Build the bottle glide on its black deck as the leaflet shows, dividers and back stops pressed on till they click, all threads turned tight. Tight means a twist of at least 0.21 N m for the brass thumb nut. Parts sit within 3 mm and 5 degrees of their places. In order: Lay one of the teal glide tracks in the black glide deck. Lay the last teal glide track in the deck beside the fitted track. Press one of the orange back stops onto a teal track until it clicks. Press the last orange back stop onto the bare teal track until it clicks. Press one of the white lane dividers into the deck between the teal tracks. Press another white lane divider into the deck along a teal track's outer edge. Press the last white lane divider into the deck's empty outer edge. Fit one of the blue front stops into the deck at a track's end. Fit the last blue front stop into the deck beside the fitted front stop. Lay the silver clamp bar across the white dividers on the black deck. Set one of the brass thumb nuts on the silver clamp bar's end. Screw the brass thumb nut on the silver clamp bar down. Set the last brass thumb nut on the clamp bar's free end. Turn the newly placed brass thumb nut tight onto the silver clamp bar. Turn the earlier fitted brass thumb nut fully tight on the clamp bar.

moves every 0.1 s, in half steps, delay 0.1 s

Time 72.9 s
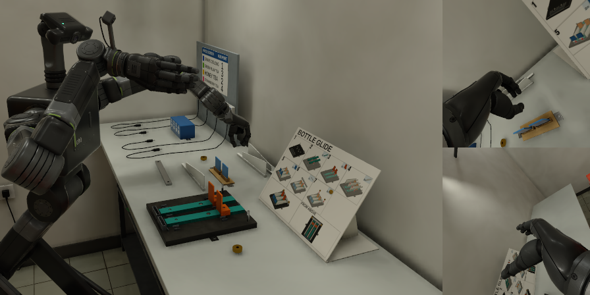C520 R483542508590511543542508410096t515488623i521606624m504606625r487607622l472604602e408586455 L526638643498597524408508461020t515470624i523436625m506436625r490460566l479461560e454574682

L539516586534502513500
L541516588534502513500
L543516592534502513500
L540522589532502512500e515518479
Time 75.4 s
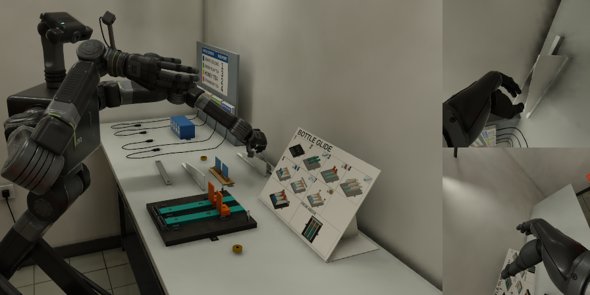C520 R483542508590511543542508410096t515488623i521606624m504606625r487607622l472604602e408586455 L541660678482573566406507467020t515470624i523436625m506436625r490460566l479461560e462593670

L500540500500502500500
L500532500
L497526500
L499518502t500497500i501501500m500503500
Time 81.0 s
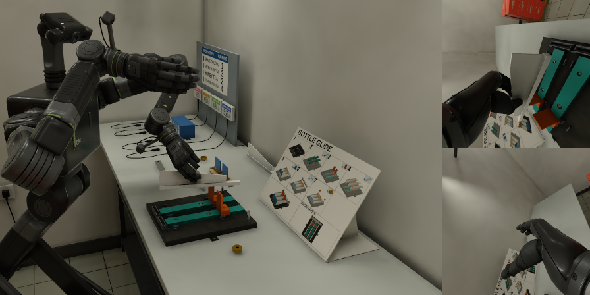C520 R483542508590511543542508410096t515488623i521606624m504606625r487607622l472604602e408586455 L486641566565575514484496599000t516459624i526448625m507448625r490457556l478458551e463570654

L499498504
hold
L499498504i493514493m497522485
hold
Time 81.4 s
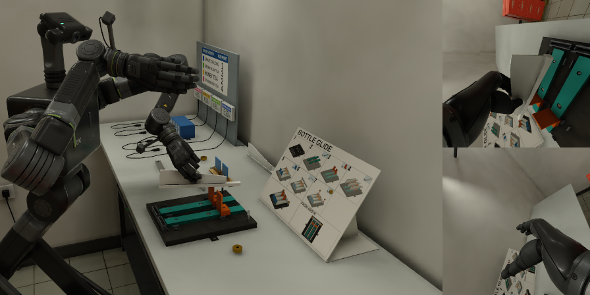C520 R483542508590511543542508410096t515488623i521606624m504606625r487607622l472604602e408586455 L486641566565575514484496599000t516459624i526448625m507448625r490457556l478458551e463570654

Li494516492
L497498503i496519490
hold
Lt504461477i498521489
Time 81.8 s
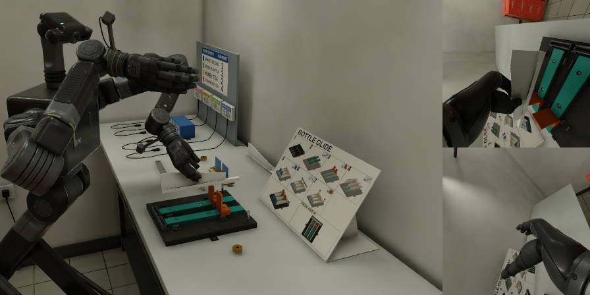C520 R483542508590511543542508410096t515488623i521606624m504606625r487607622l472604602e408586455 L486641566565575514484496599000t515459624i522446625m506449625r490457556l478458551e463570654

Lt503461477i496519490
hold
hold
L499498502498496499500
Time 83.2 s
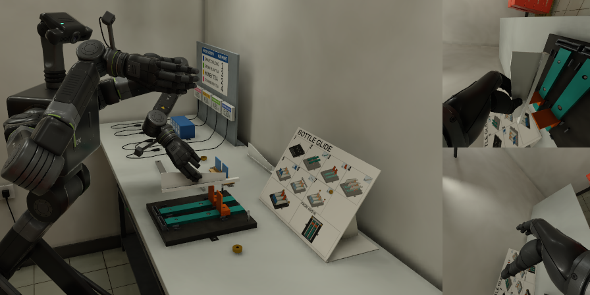C520 R483542508590511543542508410096t515488623i521606624m504606625r487607622l472604602e408586455 L487641566565574516476500597000t515459624i524447625m507449625r490457556l478458551e464573653

L497526500
L499540502e508528488
L499554502e510538488
L499556502e509542492
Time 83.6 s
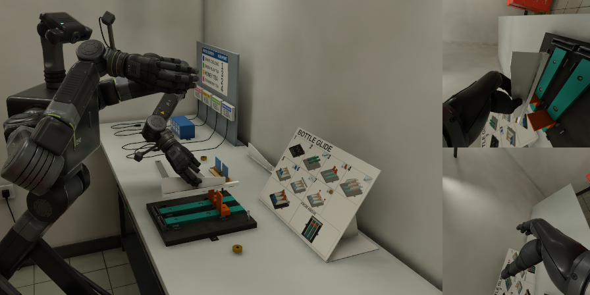C520 R483542508590511543542508410096t515488623i521606624m504606625r487607622l472604602e408586455 L487646566566574517475500597000t515459624i524447625m507449625r490457556l478458551e465576651

L497552503e506540490
Re501502498 L497546503
L499532502
L497532503i496518491m497522485
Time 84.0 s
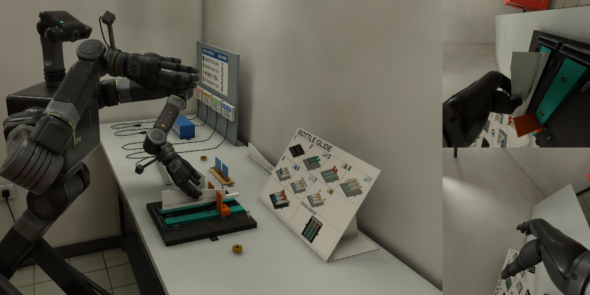C520 R483543508590511543542508410096t515488623i521606624m504606625r487607622l472604602e408586455 L487658566566574517475500597000t515459624i524447625m507449625r490457556l478458551e467587650

L499510502
hold
Lt503461477i498520490
hold
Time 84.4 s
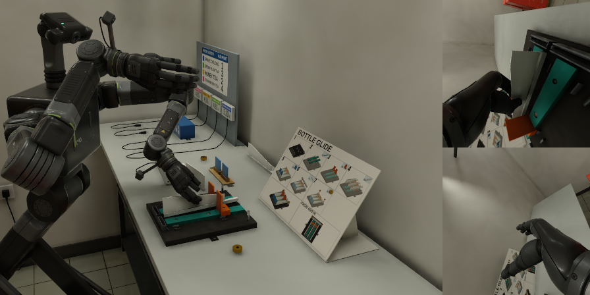C520 R483542508590511543542508410096t515488623i521606624m504606625r487607622l472604602e408586455 L487661566566574517475500597000t515459624i521446625m506449625r490457556l478458551e467588649

hold
hold
hold
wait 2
Lt502461477i497519490
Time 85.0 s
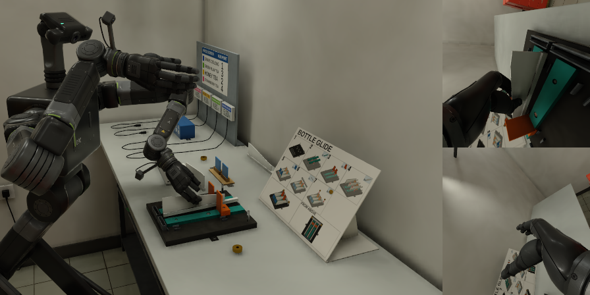C520 R483543508590511543542508410096t515488623i521606624m504606625r487607622l472604602e408586455 L487661566566574517475500597000t515459624i522446625m506449625r490457556l478458551e467588649

L500498503500502500500
L500498503502504501500
L500500503503504503500i496517492
L497500503503504503500
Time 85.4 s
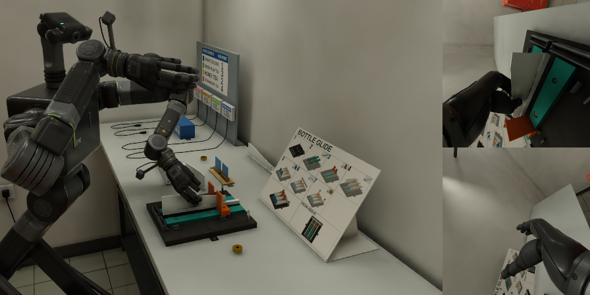C520 R483542508590511543542508410096t515488623i521606624m504606625r487607622l472604602e408586455 L487661566565574516477499597000t515459624i524447625m507449625r490457556l478458551e467588650

L497502503502504501500
L497504503t502462478i497519490
L499508502
L499508502
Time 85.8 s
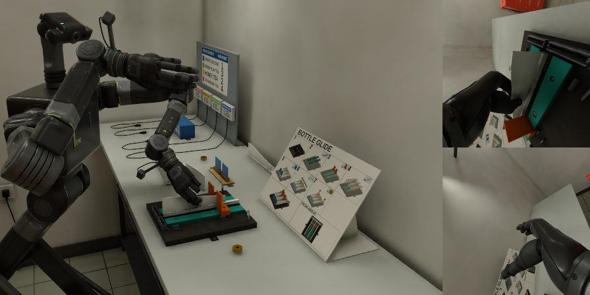C520 R483542508590511543542508410096t515488623i521606624m504606625r487607622l472604602e408586455 L487662566565574516479498598000t515459624i523447625m506449625r490457556l478458551e467587650

L499508502t502461477i496515492m497523484
L499508502e501500493
L497510503i495514493e501500493
L497514503e501506498
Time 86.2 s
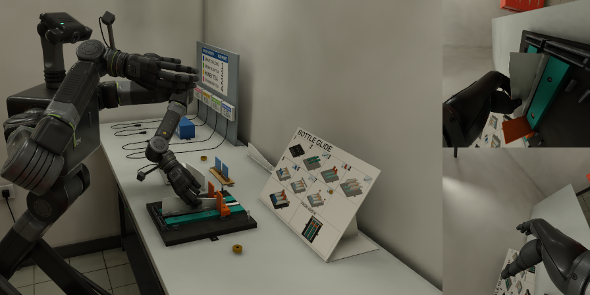C520 R483542508590511543542508410096t515488623i521606624m504606625r487607622l472604602e408586455 L487664566565574516479498598000t515459624i525448624m507449625r490457556l478458551e467588650

L498518506
L499520507i497518492
L499522507t505462478i498519491
Lt508459475m498521487
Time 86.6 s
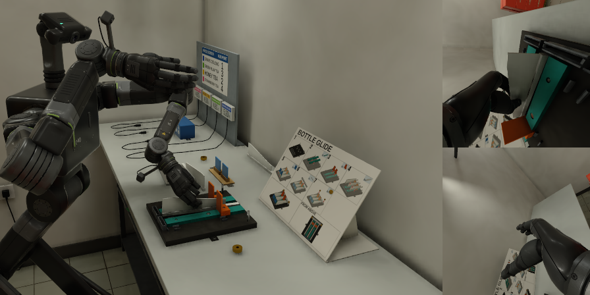C520 R482542508590511543542508410096t515488623i521606624m504606625r487607622l472604602e408586455 L487664566566573515479499598000t513459624i524448625m506448625r490457556l478458551e467589649

hold
hold
L499524507
L499526510
L499528510
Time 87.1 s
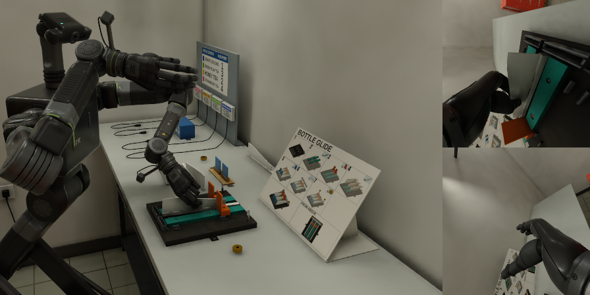C520 R482542508590511543542508410096t515488623i521606624m504606625r487607622l472604602e408586455 L487664566566573515479499598000t513459624i523448625m506448625r490457556l478458551e467589649

L498530512
hold
L500530513503500505500
hold
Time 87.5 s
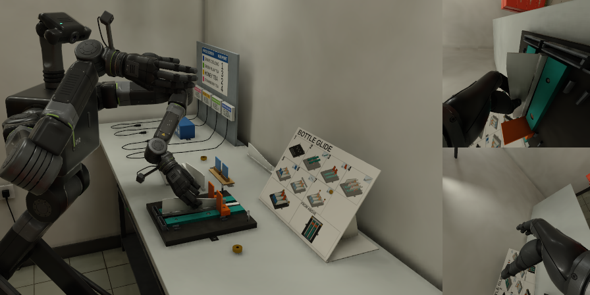C520 R482542508590511543542508410096t515488623i521606624m504606625r487607622l472604602e408586455 L487664566567573515479499598000t513459624i523448625m506448626r490457556l478458551e467590649

hold
L499524510
L499516507
L500508506
L499502504
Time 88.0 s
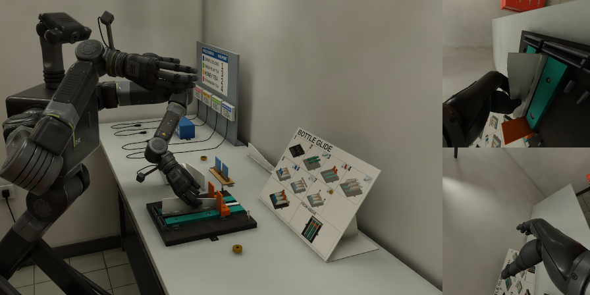C520 R482542508590511543542508410096t515488623i521606624m504606625r487607622l472604602e408586455 L487664566566573516479498598000t513459624i523447625m506448626r490457556l478458551e467589649

L499502504
hold
hold
L499498504
L499492504
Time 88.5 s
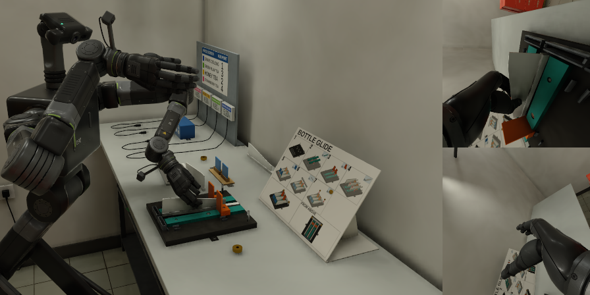C520 R483542508590511543542508410096t515488623i521606624m504606625r487607622l472604602e408586455 L487664566565574516479498598000t514459624i523447625m506448626r490457556l478458551e467589649

L499486502
L499482502
L497482503
L497484503
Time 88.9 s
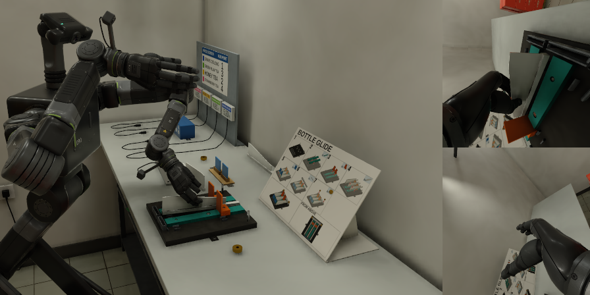C520 R483542508590511543542508410096t515488623i521606624m504606625r487607622l472604602e408586455 L487662566565574516479497598000t515459624i523447625m506448626r490457556l478458551e467587650

hold
hold
L499498502
hold
hold
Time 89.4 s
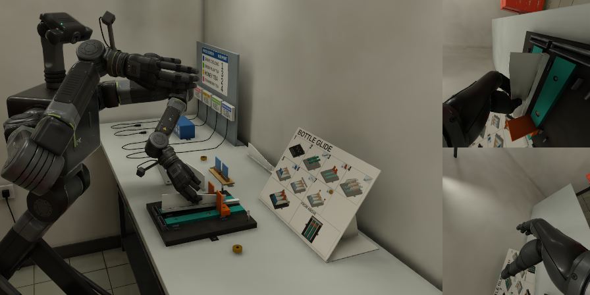C520 R483542508590511543542508410096t515488623i521606624m504606625r487607622l472604602e408586455 L487660566565574516479497598000t515459624i523447625m506448626r490457556l478458551e467586650

L497496503495498496500
L497496503491496495500
L497498503490494494500
L497498503490494494500
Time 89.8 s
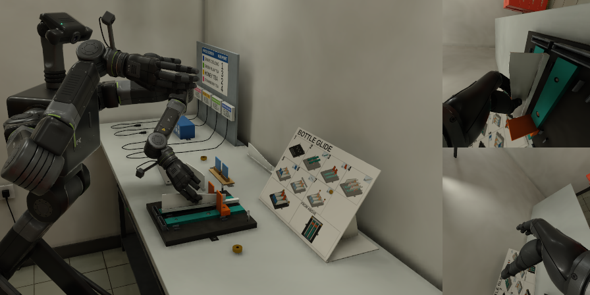C520 R483542508590511543542508410096t515488623i521606624m504606625r487607622l472604602e408586455 L487660566566573515477502597000t515459624i523447625m506448626r490457556l478458551e467587651

L497496503490496494500t505460475e499516502
L497496503490496494500
hold
hold
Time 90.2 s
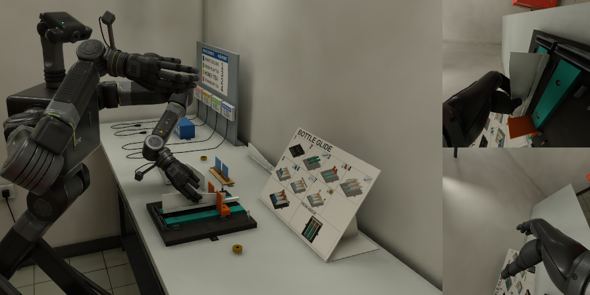C520 R483542508590511543542508410096t515488623i521606624m504606625r487607622l472604602e408585455 L487660566569571512474509596000t514459624i523447625m506448626r490457556l478458551e467591652

hold
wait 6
L497502503
L497506503
L497510503
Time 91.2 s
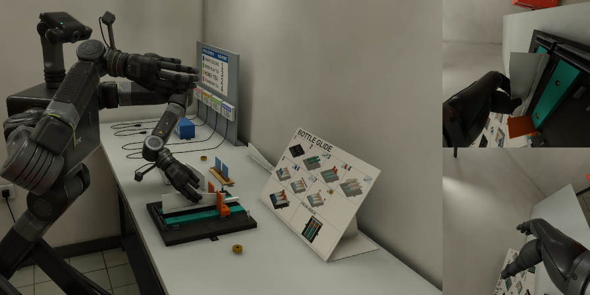C520 R483542508590511543542508410096t515488623i521606624m504606625r487607622l472604602e408585455 L487660566569571512474509596000t514459624i523447625m506448626r490457556l478458551e467591652

L497510503498498499500
L499510502
L499508502t504460476
L497508500
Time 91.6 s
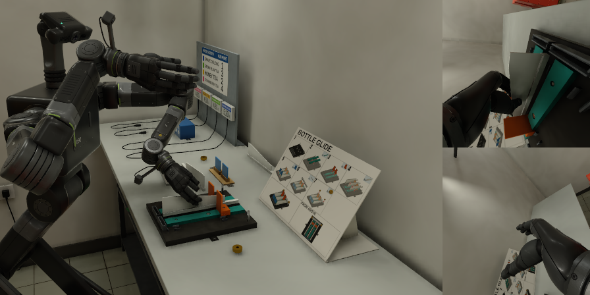C520 R483542508590511543542508410096t515488623i521606624m504606625r487607622l472604602e408585455 L487662566569571512473510596000t514459624i523447625m506448626r490457556l478458551e467594652

L496508502
L497510503
L499510504
L499508504e501500496
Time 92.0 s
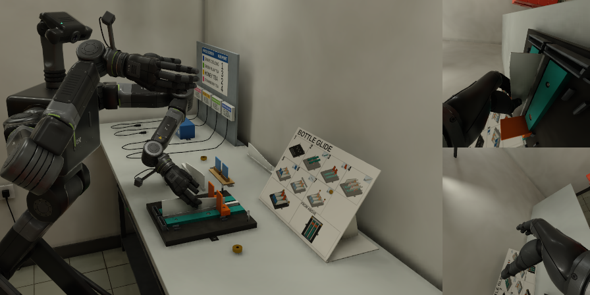C520 R483542508590511543542508410096t515488623i521606624m504606625r487607622l472604602e408585455 L486664566569571512473510596000t514459624i523447625m506448626r490457556l478458551e467596652

L499510504
L499516504
L498518506502500501500
L499518507
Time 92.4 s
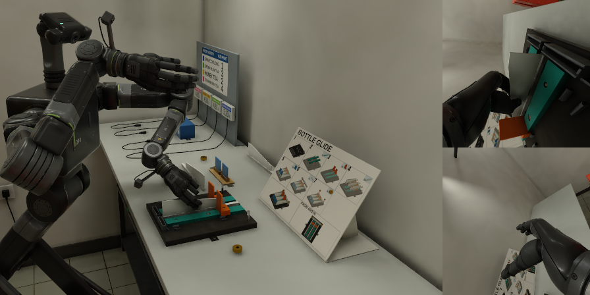C520 R483542508590511543542508410096t515488623i521606624m504606625r487607622l472604602e408586455 L486665566570570511473511596000t513459624i523447625m506448626r490457556l478458551e467596651

hold
Lt508460475i496519490m498522486
hold
hold
L500520506
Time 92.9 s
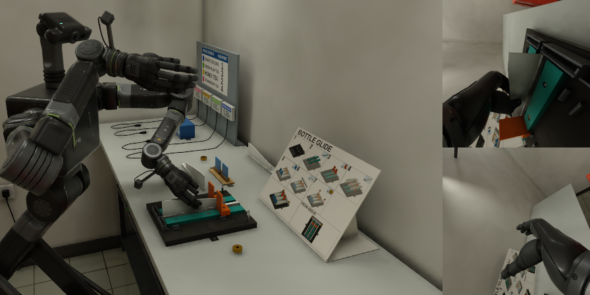C520 R482542508590511543542508410096t515488623i521606624m504606625r487607622l472604602e408586455 L486665566571570512474511596000t513458624i522447625m506448626r490457556l478458551e467596651

L499522507
L501526508
L499530510
L499532510
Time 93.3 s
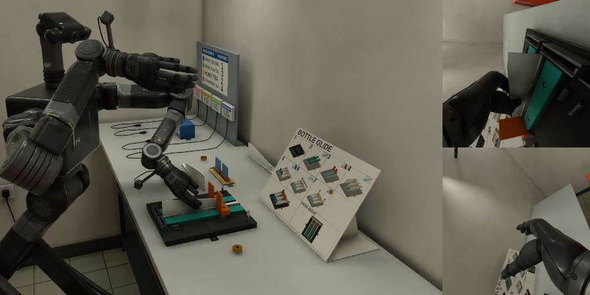C520 R482542508590511543542508410096t515488623i521606624m504606625r487607622l472604602e408586455 L486665566571569511474511596000t513458623i522447625m506447626r490457556l478458551e467597651

hold
hold
hold
L499518507t507467482i498516492m498518489
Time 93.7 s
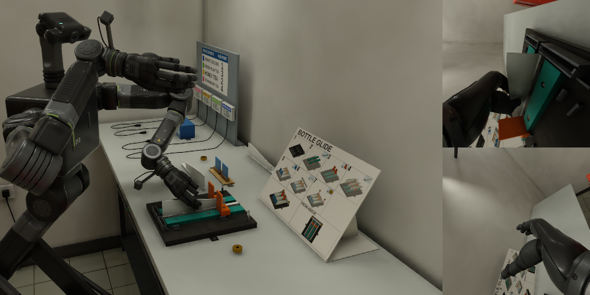C520 R482542508590510543542508410096t515488623i521606624m504606625r487607622l472604602e408586455 L486666566571569511474512596000t512458623i522447625m506447626r490457556l478458551e467597651

L500510506t502486495i499506498m499507497
L500504503t500501500i499500500m500501500
L500498503t499501500i500499500m500499500
L500496503t500501500i500499500m500499500
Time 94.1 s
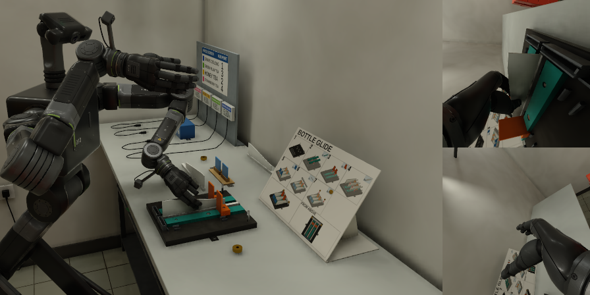C520 R483542508590511543542508410096t515488623i521606624m504606625r487607622l472604602e408586455 L486665566570570512473510596000t513460624i521446625m506446626r490457556l478458551e467597651

L500490503t500501499i500498499m500498499
L500476503t500505500i500495500m500494499r500501501l500500501
L500458503t501511500i501489500m500489499r500502504l500501504e499468502
L500440506499494504500t502509501i502492501m500492500r500501503l500501503e499450507
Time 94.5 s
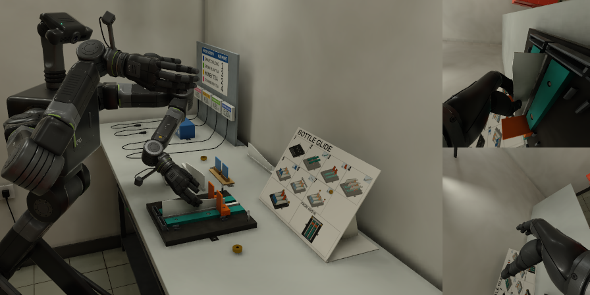C520 R483542508590511543542508410096t515488623i521606624m504606625r487607622l472604602e408586455 L487662566570571512473510596007t513463624i522442625m506442625r490457556l478458551e467595652

L505430512496488507500i502496500r500502506l501502505e495446512
L518430534495480512500i501500500r500501504l500500503
L532434559493474515500r500500504l500500503
L543454579493470518500r500500503l500500502
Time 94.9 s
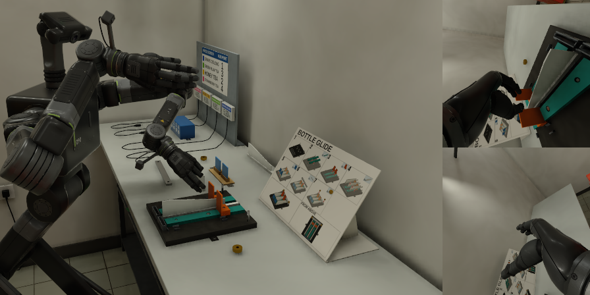C520 R483542508590511543542508410096t515488623i521606624m504606625r487607622l472604602e408585455 L489649571564575517463510592021t515471624i524436625m506435626r490460562l478460556e466584655

L550468590490468518500e472476579
L553480595487466518500r500500502e469484573
L553484595487466518500r500500502l501500501
L553486595486466517500
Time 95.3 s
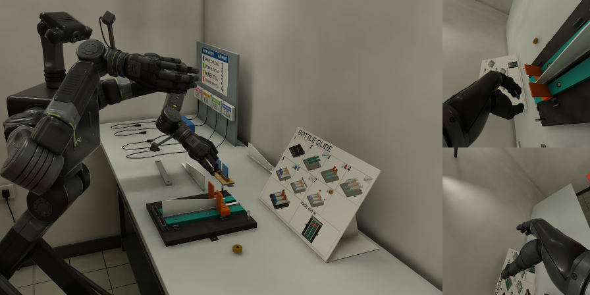C520 R483542508590511543542508410096t515488623i521606624m504606625r487607622l472604602e408585455 L499643589548584524441511580021t515471624i524436625m506435626r490459565l478460558e460579671

L553484595484464515500
L554484596484462515500l500501501e465500557
L553486595481464516500e464498551
L553488598480462514500e464502548
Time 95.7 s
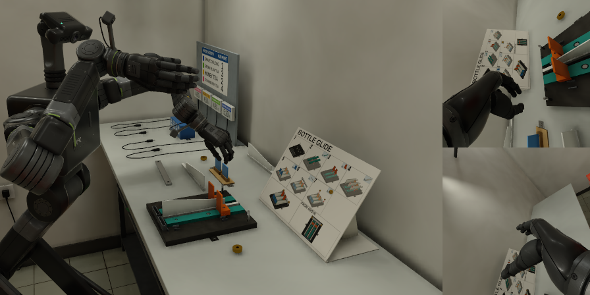C520 R483542508590511543542508410096t515488623i521606624m504606625r487607622l472604602e408586455 L510641609531592524422511561021t515471624i524436625m506435626r490459566l479461559e453580685

L552490597480462512500e468504541
L550496595480462512500
L553496598478462507500
L550504598478462507500
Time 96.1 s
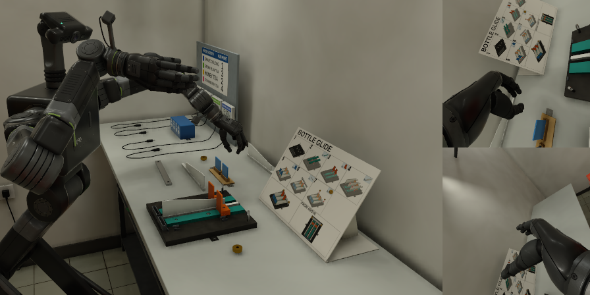C520 R483542508590511543542508410096t515488623i521606624m504606625r487607622l472604602e408585455 L520640629517597516407511536021t515471624i524436625m506435626r490460566l479461560e446580694

L552508599478462505500
L550510598476462503500
L549510597477464502500e487514515
L549508597479464500500e490508512
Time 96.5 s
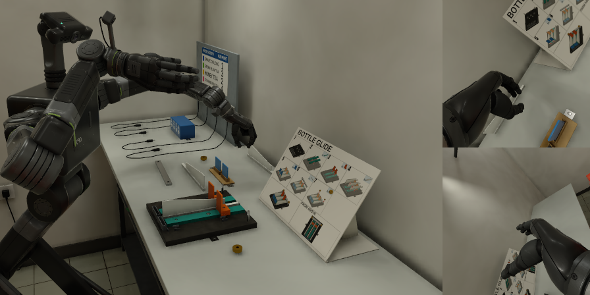C520 R483542508590511543542508410096t515488623i521606624m504606625r487607622l472604602e408586455 L531642649511599502401511508021t515471624i524436625m506435626r490460566l479461560e441585699

L547508596479466497500e494510508
L549510597479466497500e496516505
L547512596480468496500e503516500
L545518589483470496500e508514494
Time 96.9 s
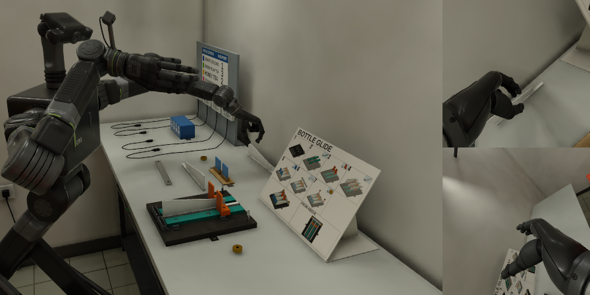C520 R483542509590511543542508410096t515488623i521606624m504606625r487607622l472604602e408586455 L541644668512599490402510481021t515471624i524436625m506435626r490460566l479461560e439587701

L539528581484472494500
L530542560485476495500
L517550538490482497500
L507546519495488496500
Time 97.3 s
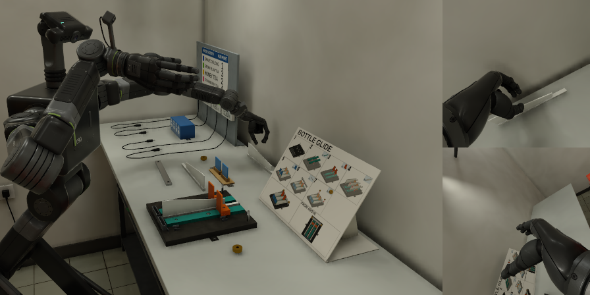C520 R483542509590511543542508410096t515488623i521606624m504606625r487607622l472604602e408585455 L549652683518597481408509463021t515471624i524436625m506435626r490460566l479461560e441591699

L502534507
L499520502
L498504499500500500500
hold
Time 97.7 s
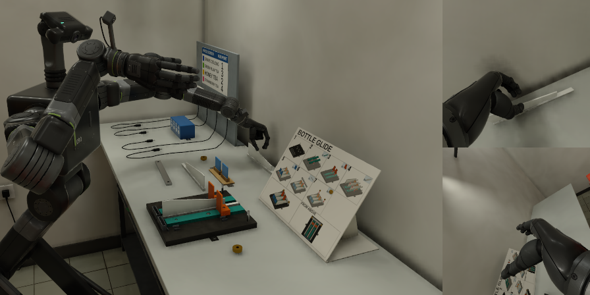C520 R483542509590511543542508410096t515488623i521606624m504606625r487607622l472604602e408585455 L550658685520596480409510459021t515471624i524436625m506435626r490460566l479461560e443595698

hold
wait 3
L497496497
L495496496
L497496497
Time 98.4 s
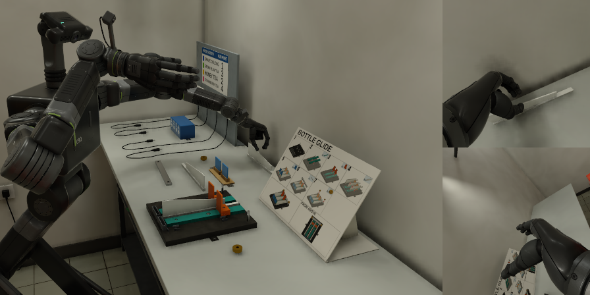C520 R483542509590511543542508410096t515488623i521606624m504606625r487607622l472604602e408585455 L550658685519596480409510459021t515471624i524436625m506435626r490460566l479461560e443595698

hold
hold
hold
L500516497
L501534496
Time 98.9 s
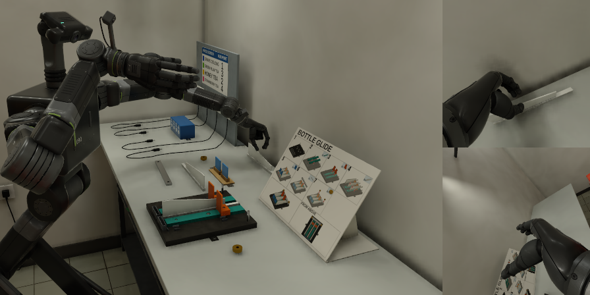C520 R483542509590511543542508410096t515488623i521606624m504606625r487607622l472604602e408585455 L550658684519596480409510459021t515471624i524436625m506435626r490460566l479461560e443595698

L500540497
L500532500
L498524499
L497518500t500497500i500502500m500503500
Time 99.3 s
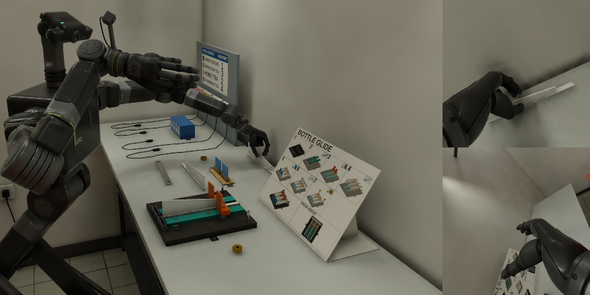C520 R483542509590511543542508410096t515488623i521606624m504606625r487607622l472604602e408585455 L550666684519596480409510459021t515471624i524436625m506435626r490460566l479461560e444598697

L497508500t500495500i500505500m500506500
L497502500t500495500
Lt500495500i500505500m500506500
L498498499t500495500i500505500m500506500
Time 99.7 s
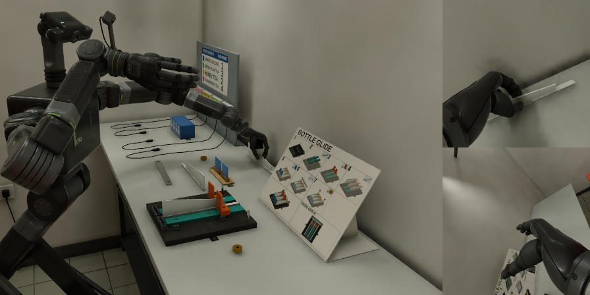C520 R483542509590511543542508410096t515488623i521606624m504606625r487607622l472604602e408585455 L550668684519596480409510459011t515466624i524440625m506441626r490460566l479461560e445600696

Lt500495500i500505500m500506500
Lt500495500i500505500m500506500
Lt500495500i500505500
Lt501492497i499503498m500504497r500500499
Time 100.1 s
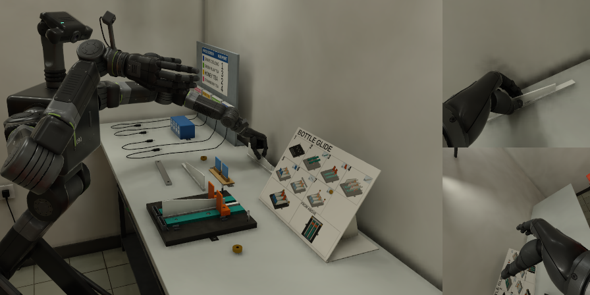C520 R483542509590511543542508410096t515488623i521606624m504606625r487607622l472604602e408585455 L550668684519596480409510459001t515462625i524446626m506447627r490459566l479461560e445600696

Lt503476489i497510495m499512493r500500497l500499498
Lt506462478i496517491m498518488l501500497
L498490499t506460475i496520490m497520487r500500497l501499497
L497482500t506461476m497521486r500500497l501499497
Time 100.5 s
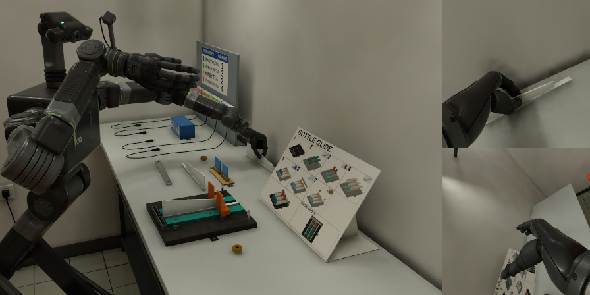C520 R483542509590511543542508410096t515488623i521606624m504606625r487607622l472604602e408585455 L550669684519596480409510459000t515459624i520446625m507448625r490460564l479461557e445600696

L497482500t506462477i499522489m498520487r500500497
Lr500500497l500500498
Lr500500497l500500498
L498496499
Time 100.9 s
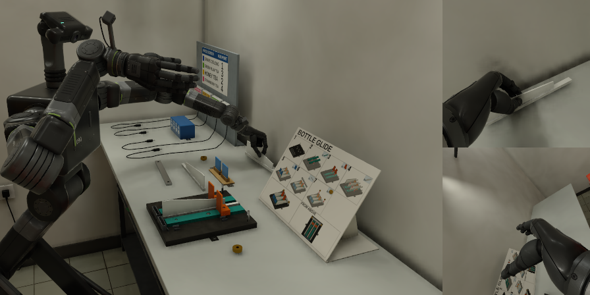C520 R483542509590511543542508410096t515488623i521606624m504606625r487607622l472604602e408585455 L550667684519596480409510459000t516459624i523447625m506448625r490460560l479460555e444599696

Lt505462477i495520490r500499497l500499498e500494500
hold
hold
Lr499499499l500499499
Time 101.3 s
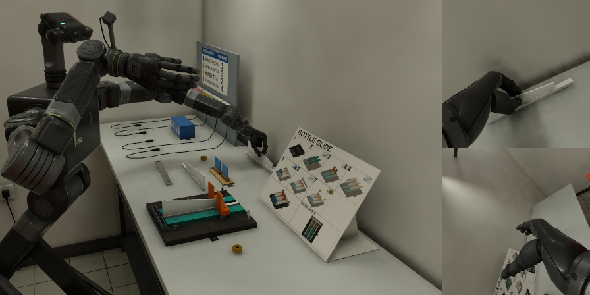C520 R483542509590511543542508410096t515488623i521606624m504606625r487607622l472604602e408586455 L550666684519596480409510459000t515459624i524447625m506448625r490459557l479459552e444598696

L497486500
L497470500
L498450499r500499499l500500499
L498434499
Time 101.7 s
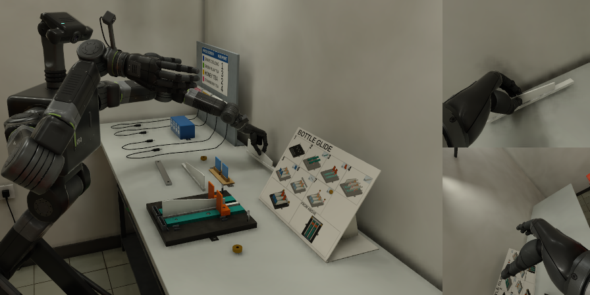C520 R483542509590511543542508410096t515488623i521606624m504606625r487607622l472604602e408586455 L550663684519596480409510459000t515459624i524447625m506448625r490458557l478458551e444597697

L498420499498498499500
L496406499500494500500e489460509
L487406491500480500500
L469412478501460498500
